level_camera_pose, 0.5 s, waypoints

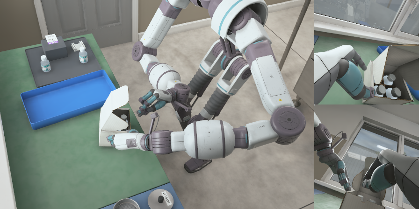R -15 1081 968, -73 32 -60, -32 -94 -11, 0, tips 21 52 153, 25 68 155, 9 53 89. L -98 1115 863, -26 66 70, 93 -1 36, 40, tips 22 -16 153, 22 -98 155, 9 -55 93. Base. Camera 1234, 4 73 68, 100 -5 0
R496770492427532440468406489000t500500500i500500500m500500500 L475779466474566570593499536040t500500500i500500500m500500500 B500500500

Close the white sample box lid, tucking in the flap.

R496770492427532440468406489016t500481500i498516500m500501504 L473779466474566570594500535038t491498499m500501499
